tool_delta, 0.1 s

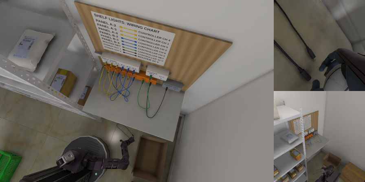R -47 1948 8, 19 97 -17, 66 0 75, 12, tips 14 22 91, 14 57 92, 6 36 63, -9 33 56, -18 33 50. Base. Camera 1977, 1 94 33, 100 -1 0

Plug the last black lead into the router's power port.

R507499504499499499496t500504498i500495498m500500498r500501499l501500499 B500500500
